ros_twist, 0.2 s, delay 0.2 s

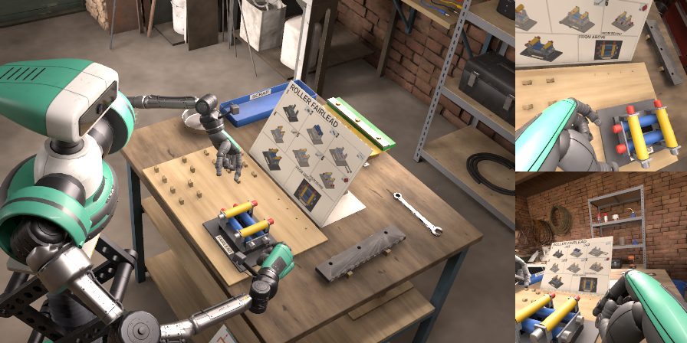R 523 68 134, -26 78 -57, 71 56 43, 0, tips 21 44 80, 17 48 125, 6 44 75, -10 40 66, -23 39 59. L 375 326 153, 5 -81 -59, -64 -48 60, 39, tips 15 -10 125, 15 -85 126, 7 -44 75, -9 -40 66, -22 -39 59. Base. Camera 497 -1088 1417, -2 75 -66, 99 9 8

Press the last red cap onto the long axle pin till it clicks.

right_twist: {linear: {x: 0.000, y: 0.000, z: 0.000}, angular: {x: 0.00, y: 0.00, z: 0.00}}
right_gripper: {position: 0.000}
right_thumb: {thumb_x: 0.000, thumb_y: 0.000, thumb_z: 0.000}
right_index: {index_x: 0.000, index_y: 0.000, index_z: 0.000}
right_middle: {middle_x: 0.000, middle_y: 0.000, middle_z: 0.000}
right_ring: {ring_x: 0.000, ring_y: 0.000, ring_z: 0.000}
right_little: {little_x: 0.000, little_y: 0.000, little_z: 0.000}
left_twist: {linear: {x: 0.013, y: 0.011, z: 0.017}, angular: {x: 0.00, y: 0.00, z: 0.00}}
left_gripper: {position: 0.072}
left_thumb: {thumb_x: 0.000, thumb_y: 0.016, thumb_z: -0.004}
left_index: {index_x: 0.000, index_y: -0.017, index_z: -0.004}
left_middle: {middle_x: 0.000, middle_y: 0.000, middle_z: 0.000}
left_ring: {ring_x: 0.000, ring_y: 0.000, ring_z: 0.000}
left_little: {little_x: 0.000, little_y: 0.000, little_z: 0.000}
cmd_vel: {linear: {x: 0.000, y: 0.000}, angular: {z: 0.00}}
